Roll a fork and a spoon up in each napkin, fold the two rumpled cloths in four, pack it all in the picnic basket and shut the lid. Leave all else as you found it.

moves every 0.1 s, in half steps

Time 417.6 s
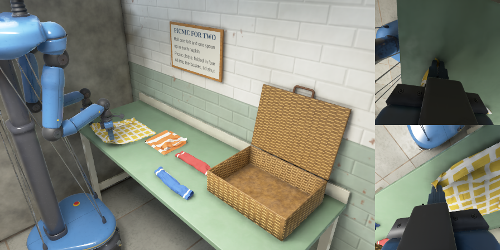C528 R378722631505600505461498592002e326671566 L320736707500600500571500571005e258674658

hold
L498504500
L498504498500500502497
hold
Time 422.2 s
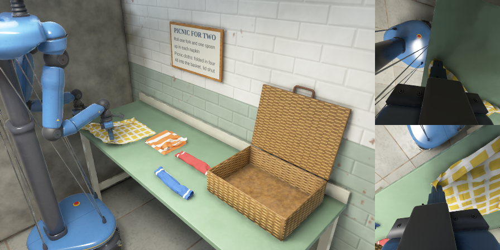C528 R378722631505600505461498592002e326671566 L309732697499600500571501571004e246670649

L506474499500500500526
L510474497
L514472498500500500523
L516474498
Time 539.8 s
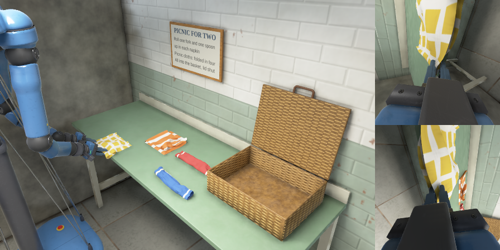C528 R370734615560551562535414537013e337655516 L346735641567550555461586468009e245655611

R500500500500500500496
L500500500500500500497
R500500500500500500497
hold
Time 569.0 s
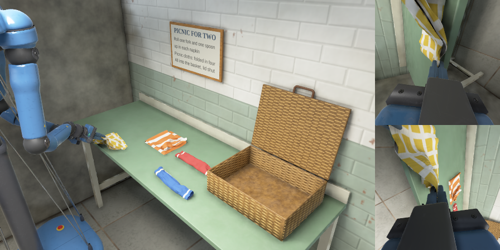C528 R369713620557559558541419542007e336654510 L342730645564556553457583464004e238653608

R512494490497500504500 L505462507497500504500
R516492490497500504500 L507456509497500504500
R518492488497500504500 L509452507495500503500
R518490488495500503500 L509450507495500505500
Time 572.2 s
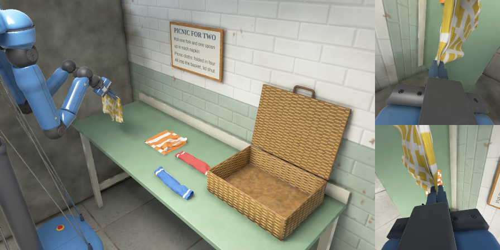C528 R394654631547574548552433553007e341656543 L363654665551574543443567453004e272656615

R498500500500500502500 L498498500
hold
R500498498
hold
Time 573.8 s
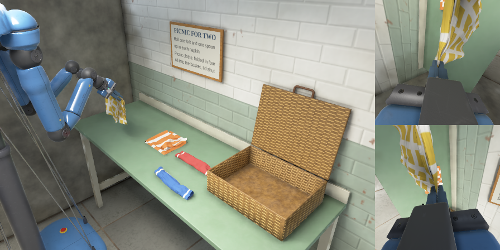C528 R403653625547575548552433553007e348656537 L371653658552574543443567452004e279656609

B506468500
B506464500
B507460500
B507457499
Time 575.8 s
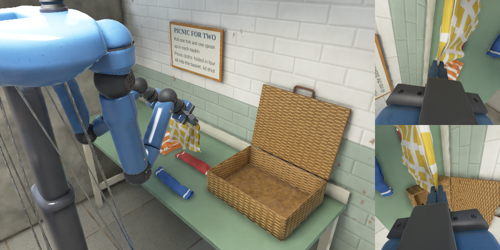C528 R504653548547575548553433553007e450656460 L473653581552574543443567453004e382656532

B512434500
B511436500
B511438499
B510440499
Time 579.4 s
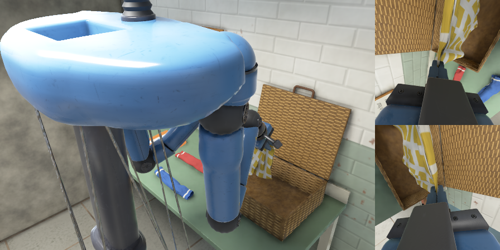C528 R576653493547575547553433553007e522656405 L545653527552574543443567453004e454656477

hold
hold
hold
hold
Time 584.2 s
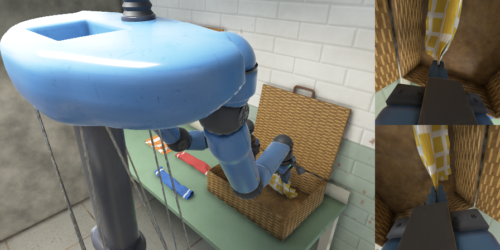C528 R603706505523595520571469563006e542646428 L572706540523595521429531437004e487643493

R472532474492500511500 L472534474491500509500
R472532474492500511500 L472532474492500511500
R472530474490500511500 L472530474492500511500
R472530474490500511500 L472530474490500511500
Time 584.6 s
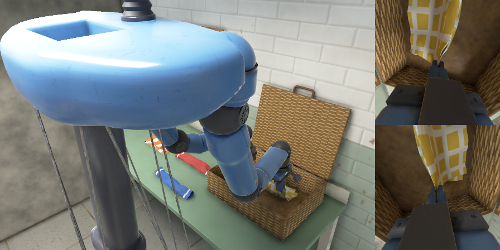C528 R596714499515598513573480565006e541647426 L565714533515598514427520435004e485645492

R472530474491500509500 L472532474490500511500
R472530474491500509500 L472530474490500511500
R474526474490500511500 L472526474490500511500
R473524476490500511500 L473524476490500511500
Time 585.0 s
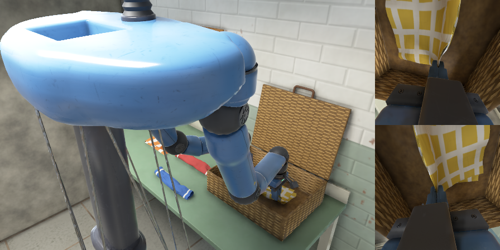C528 R590721493507600506574490566006e540648425 L559721527507600506425510434004e484645491

R473522476490500511500 L475522476490500511500
R475522476492500511500 L475520476491500509500
R475520476492500511500 L473520476491500509500
R477518478493500509500 L477518478493500509500
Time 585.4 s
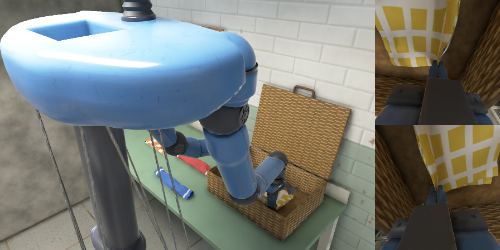C528 R585725488500600500575499566006e539649424 L554725523501600500425501434004e483646491

R480514483493500507500 L480516483493500509500
R486510488495500505500 L486512488495500507500
R491506493497500504500 L491506493497500504500
R497504495498500502500
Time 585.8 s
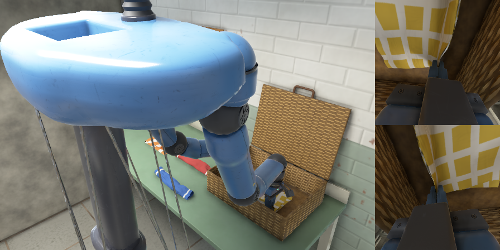C528 R581728485496600497575505566006e539649424 L551728520496600497425495434004e483646491

hold
hold
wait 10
R500500500500500500529 L500500498500500500531
hold
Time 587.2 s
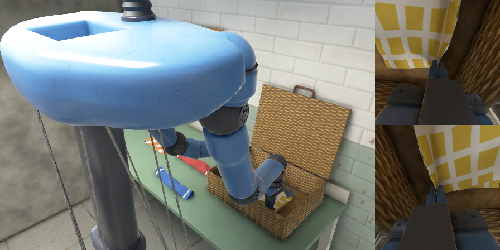C528 R581728485496600496575505566006e539649424 L551728520496600497425495434004e483646491

hold
hold
hold
hold
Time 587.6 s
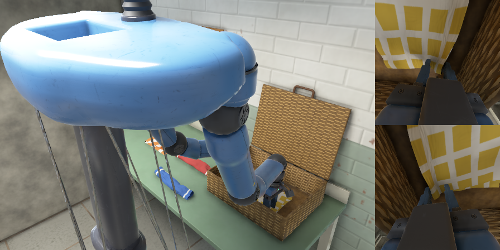C528 R581728485496600496575505566035e539649424 L551728519496600497425495434035e483646491

hold
hold
R496498497 L496498499498498502500
R495496495498500502500 L495498495
R489496490495500505500 L491496491497500504500
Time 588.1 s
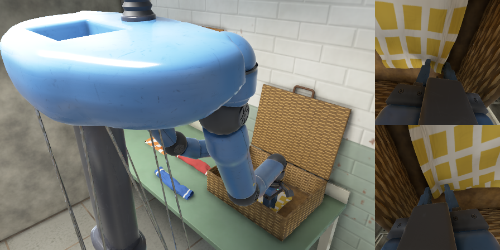C528 R581728485495600495575507566035e539649424 L550728519495600495426493433035e483646491

R486494488495500507500 L488494488495500507500
R486490486495500507500 L486490488493500507500
R488484486495500505500 L488484488493500505500
R491476491497500504500 L489476490495500503500
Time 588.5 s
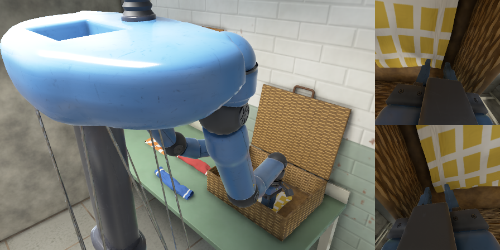C528 R578725482490599492574513566035e538649423 L547725516491599491426487434035e482646490

R493470495 L493470493
R495462495 L495462495502500500500
R496456497503500496500 L496454497505500497500
R498448498507500491500 L498448500507500491500
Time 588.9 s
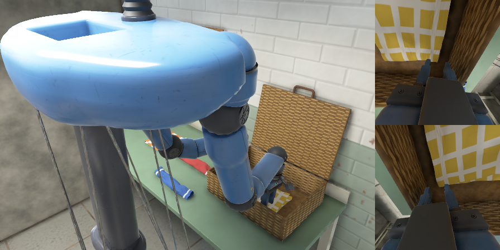C528 R577716481492599493574510566035e536651420 L546716516493599493426490434035e479648488

R500442500512500488500 L500444500512500488500
R500440500512500486500 L500440500512500486500
R500440500513500484500 L500440500512500486500
R500442500512500486500 L500442500514500486500
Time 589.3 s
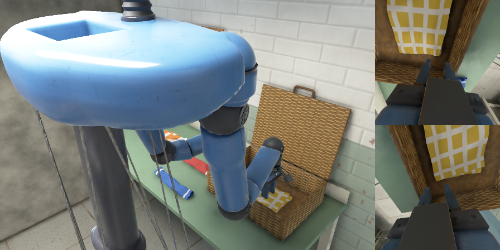C528 R577702481504600503575495566035e531653414 L547702516504600503426505433035e472652485

R502446500512500488500 L502446500512500488500
R502460500510500489500 L502462500507500491500
R502476500505500493500 L502476500505500493500
R500490500 L500488500
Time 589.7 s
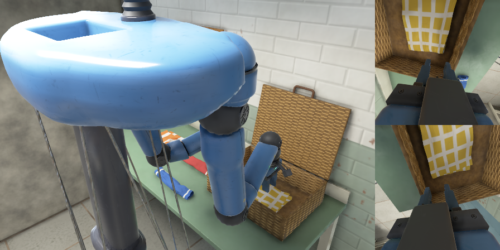C528 R577695481510599509574486566035e528654410 L547695516510599509426513434035e468653482

L500496502502500500500
R500500502
hold
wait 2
B500501500
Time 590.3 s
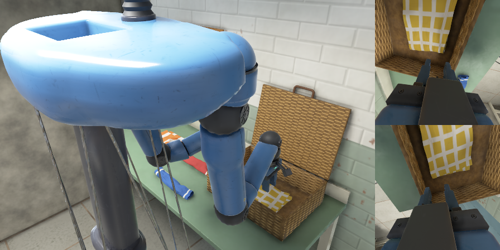C528 R577695481510599509574486566035e528654411 L547695516510599509426514434035e468653482

B499503500
L500500500 B498507500
B497512500
B496516500
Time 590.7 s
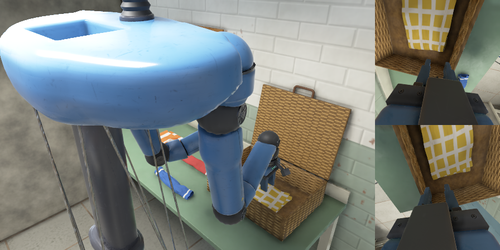C528 R575695482510599509574486566035e526654412 L545695517510599510426514434035e465653484

B495520500
B494523500
B493527501
B493530501
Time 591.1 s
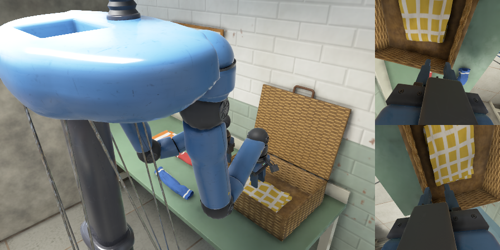C528 R566695489510599509574486566035e517654418 L535695523510599509426514434035e456653490

B492533500
B491536500
B490539501
B490542501
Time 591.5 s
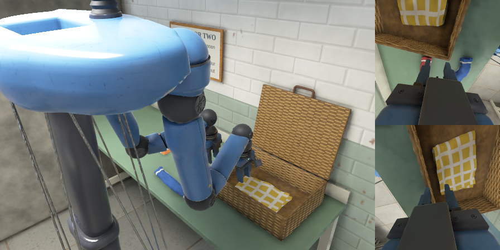C528 R554695496510599509574486566035e503654427 L524695531510599509426514434035e442653499

B489544500
B488546500
B488548501
B488550501
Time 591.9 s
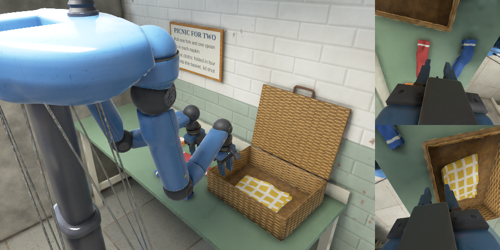C528 R534695510510599509574486566035e485654439 L503695544510599509427514434035e425653510

B487552500
B487554500
B487554501
B486554501
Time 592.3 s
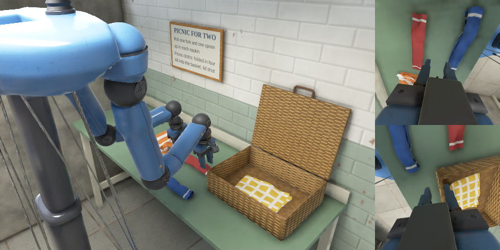C528 R514695523510599509574486566035e465654453 L483695558510599509427514433035e404653524

B486555501
B486555501
B487555500
B487554500
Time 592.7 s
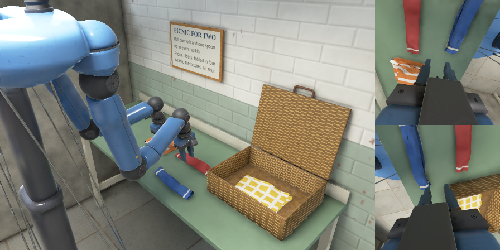C528 R492695537510599509573486566035e443654466 L461695572510599509427514433035e382653538

B487554501
B486553501
B487551501
B488549501
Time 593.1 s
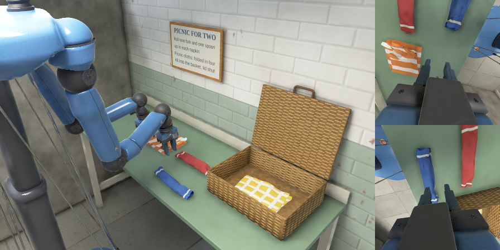C528 R471695551510599509573486567035e423654480 L440695585510599509427514433035e362653551

B488548500
B488546500
B489544501
B490541501
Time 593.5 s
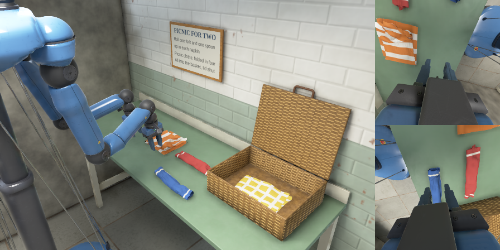C528 R453695563510599509573486567035e405654491 L422695597510599509427514433035e344653562

B491538500
B491535500
B492533500
B493529500
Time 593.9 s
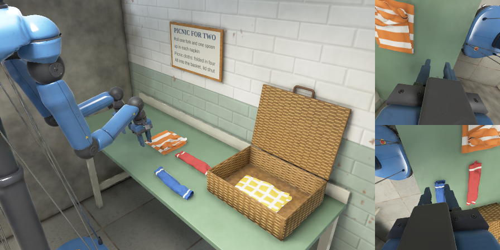C528 R440695571510599509573486567035e391654500 L409695605510599509427514433035e330653571

B494525501
B494522501
B495518500
B497514500
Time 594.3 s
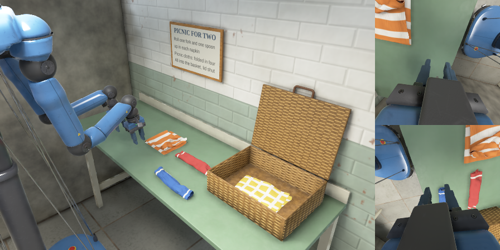C528 R430695578510599509573486567035e382654506 L399695612510599509427514433035e321653577

B498510500
B498507500
R502500498
hold
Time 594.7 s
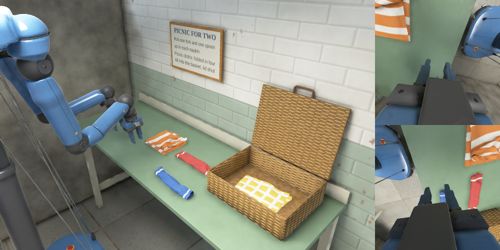C528 R427695579510599509573486567035e379654508 L396695614510599509427514433035e318653579

hold
hold
hold
hold
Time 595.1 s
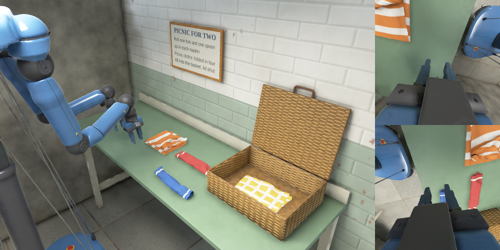C528 R428695579510599509573486567035e380654508 L397695613510599510427514433035e318653579

hold
R500508500e500508500 L500508500e500508500
R500524500e500524500 L500524500e500524500
R500540498e500538500 L500538500e500538500
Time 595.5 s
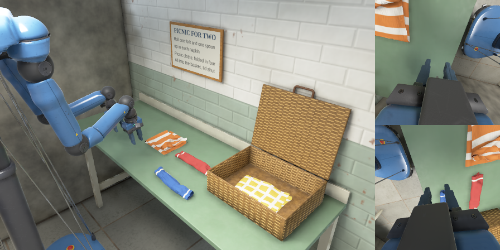C528 R427697579510599509573486567035e379657508 L396697613510599510427514433035e318655579

R500546500e500542498 L500546500e498542500
R500546500e500540500 L500546500e498542500
R500538500e500540500 L500538500e500540500
R500524500e502536502 L500524500e502536500
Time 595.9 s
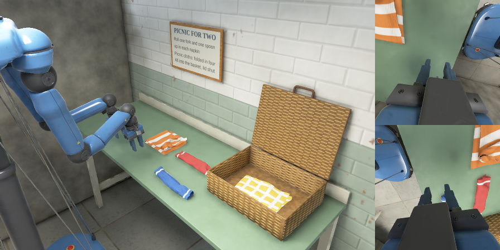C528 R428708579510599509573486567035e379666508 L397708613510599509427514433035e318665579

hold
hold
hold
L498502498
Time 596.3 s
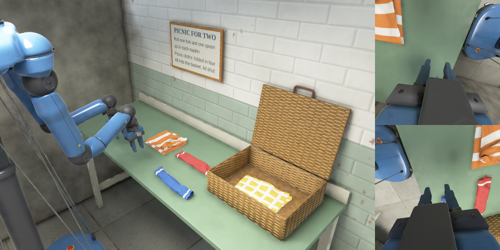C528 R428708579510599509573486567035e380668508 L397708613510599510427514433035e318667579

hold
R500500502 L502500502
R505500509503500496500 L505500507503500496500
R512500518507498493497 L512500516507500493497
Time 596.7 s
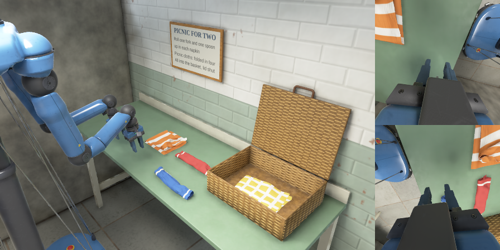C528 R428708580511599510573485567035e380668508 L397708614511599510427515433035e318667579

R520502529510498489500 L522502528510502489500
R528504541514498486500 L531502537513502484500
R535504550519498483497 L538502544517502480500
R540502556521496479494 L541504551519502479494
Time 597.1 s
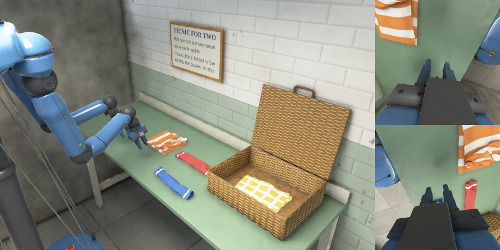C528 R434709588521596521569471566029e380668510 L404709622522596520429529436032e318667579

R542502559522496477500 L545502553520502477500
R542502559521496479497 L545502551520502477496
R540500558521496479500 L543502551520502477500
R539500554519498479500 L541500549519502479500
